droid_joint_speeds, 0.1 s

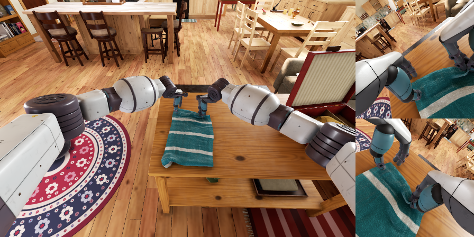R joints 84 33 -73 74 53 -59 35, 874 -153 807, -14 1 -99, 98 16 -14, 0, tips 22 49 154, 31 63 155, 7 62 154. L joints 95 19 -92 63 55 -45 46, 930 -1 815, -2 -5 -100, -98 22 0, 45, tips 21 -25 153, 30 -90 155, 6 -91 155. Torso joints 482. Base. Head 0 45. Camera 196 0 1448, 71 0 -71, 0 -100 0

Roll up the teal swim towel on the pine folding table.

[0.00, 0.00, 0.00, 0.00, 0.00, 0.00, 0.00, 1.00, 0.000, 0.000, 0.000, 0.000, 0.000, 0.000, 0.000, 0.000, 0.000, -0.07, 0.11, 0.01, 0.26, -0.28, 0.06, 0.25, 0.62, 0.000, 0.000, 0.000, 0.000, 0.000, 0.000, 0.000, 0.000, 0.000, 0.000, 0.000, 0.000, 0.00, 0.00, 0.00]
